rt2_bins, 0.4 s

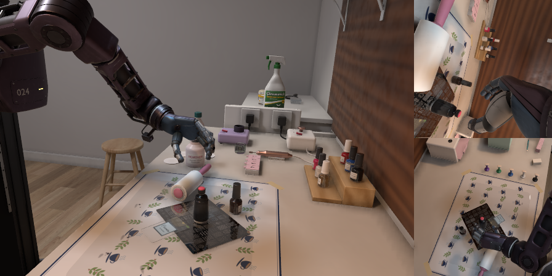R 594 -77 879, 43 -73 -53, 88 47 7, 50, tips 13 8 105, 17 70 105, 4 71 105, -11 71 102, -23 73 92. Camera 748 -698 1109, -19 94 -28, 98 21 3

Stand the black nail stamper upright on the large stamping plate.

1 128 128 128 128 128 128 97 128 128 128 128 128 128 128 128 128 128 128 128 128 128 128
